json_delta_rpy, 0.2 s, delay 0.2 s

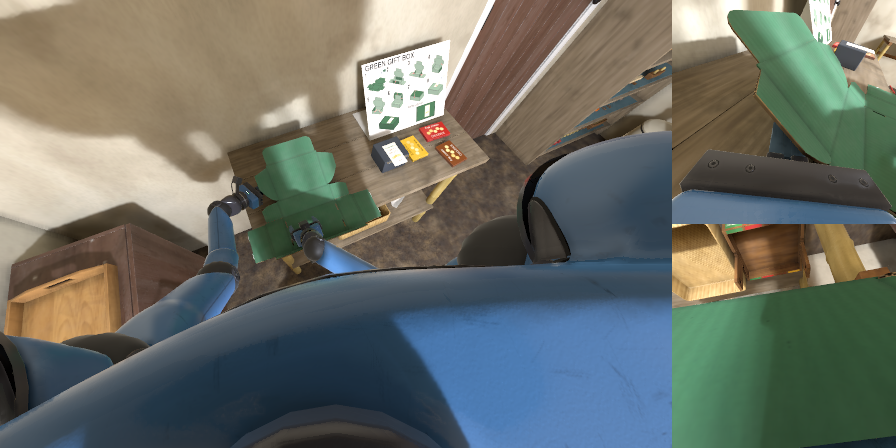R 449 14 821, 70 12 -70, -17 99 0, 84. L 642 103 855, 50 -79 -34, -84 -54 0, 0. Base. Head -16 67. Camera 85 -17 1635, 38 -11 -92, -28 -96 0

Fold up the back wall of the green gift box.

{"left": {"position": {"x": -25.9, "y": -11.4, "z": 16.0}, "rotation": {"roll": 1.2, "pitch": 0.6, "yaw": -5.8}}}
